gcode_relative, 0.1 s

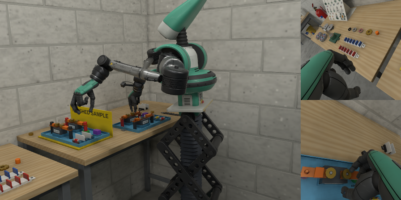R 350 -48 91, -8 7 -99, 75 -66 -10, 23, tips 15 21 124, 14 74 126, 6 44 74, -10 40 66, -21 39 60. L 313 500 223, 0 0 -100, -71 -71 0, 36, tips 15 -21 125, 23 -72 126, 7 -72 126, -10 -40 66, -22 -39 59. Base. Camera -406 1478 502, 38 -90 -20, -92 -38 -3

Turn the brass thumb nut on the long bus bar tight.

T1 G91 G1 X-0.3 Y-1.4 Z0.6 A0.2 B0.1 C12.9 S22.5
T1 M100 (index) 1.3 -1.5 -0.9
T2 G91 G1 X0.0 Y0.0 Z0.0 A0.0 B0.0 C0.0 S35.9
